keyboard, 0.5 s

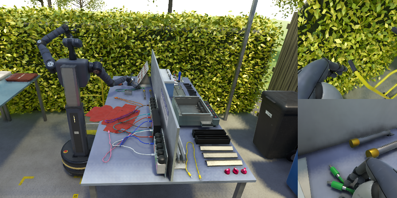R -96 1062 2449, 41 79 46, 76 -2 -65, 11, tips 15 29 124, 15 65 126, 7 44 74, -10 40 66, -22 39 60. L -911 492 2392, 0 100 0, 6 0 -100, 96, tips 15 12 123, 21 -106 124, 4 -106 125, -13 -107 122, -28 -104 102. Base. Camera 1081, 2 45 89, 100 -4 0

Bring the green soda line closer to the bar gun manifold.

R> d12 f9 w5 e3 x1
